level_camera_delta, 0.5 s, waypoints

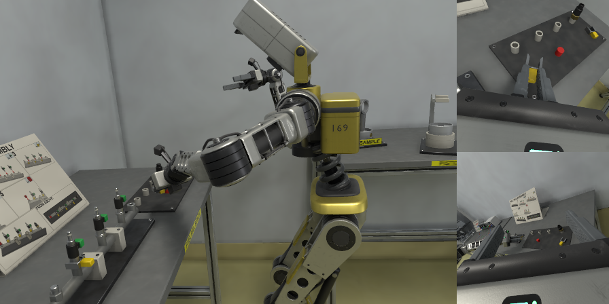R 1 124 1507, -91 7 -42, -37 34 86, 110. L -244 400 1074, -50 56 67, 80 0 60, 15. Base. Camera 472, -2 27 96, 100 7 0

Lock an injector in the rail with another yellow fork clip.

R500500500 L502483305500450500485 B500500500
